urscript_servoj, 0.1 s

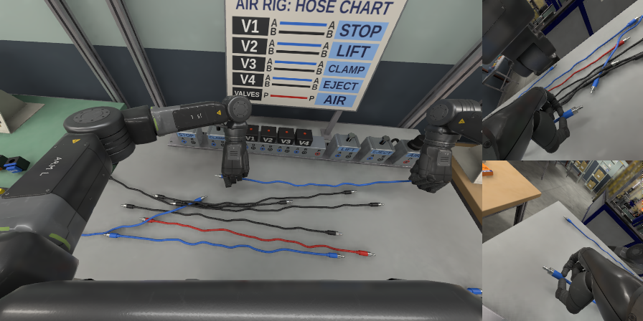R joints 87 69 -106 70 -83 104 3, 346 -552 913, 7 0 -100, -100 5 -7, 0, tips 17 37 106, 19 54 107, 7 45 63, -10 42 56, -22 41 51. L joints 77 14 -92 80 -69 99 66, 360 31 914, 0 0 -100, 100 -3 0, 0, tips 18 -38 106, 19 -54 108, 7 -45 63, -10 -41 57, -22 -41 52. Torso joints 345. Base. Head 0 54. Camera 71 -3 1426, 58 0 -82, 0 -100 0
servoj([1.5235, 1.2005, -1.8568, 1.2214, -1.4417, 1.8193, 0.0555]) # right
rq_move(255) # right
set_thumb([0.017, 0.037, 0.106]) # right
set_index([0.019, 0.054, 0.107]) # right
set_middle([0.007, 0.045, 0.063]) # right
set_ring([-0.010, 0.042, 0.056]) # right
set_little([-0.022, 0.041, 0.051]) # right
servoj([1.3496, 0.2428, -1.5993, 1.3969, -1.1982, 1.7265, 1.1459]) # left
rq_move(255) # left
set_thumb([0.018, -0.038, 0.106]) # left
set_index([0.019, -0.054, 0.108]) # left
set_middle([0.007, -0.045, 0.063]) # left
set_ring([-0.010, -0.041, 0.057]) # left
set_little([-0.022, -0.041, 0.052]) # left
set_torso([0.345])
set_base([0.000, 0.000, 0.0000])
set_head([-0.0011, 0.9438])

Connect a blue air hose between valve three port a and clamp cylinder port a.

servoj([1.5461, 1.2405, -1.8481, 1.3141, -1.4395, 1.8395, 0.1130]) # right
set_thumb([0.019, 0.049, 0.100]) # right
set_index([0.021, 0.044, 0.101]) # right
set_ring([-0.011, 0.042, 0.056]) # right
set_little([-0.021, 0.040, 0.051]) # right
servoj([1.3656, 0.2844, -1.5943, 1.4665, -1.1924, 1.7336, 1.1608]) # left
set_thumb([0.021, -0.061, 0.090]) # left
set_index([0.024, -0.032, 0.091]) # left
set_ring([-0.010, -0.042, 0.056]) # left
set_little([-0.021, -0.041, 0.052]) # left
set_base([0.000, 0.000, -0.0002])
set_head([-0.0033, 0.9428])
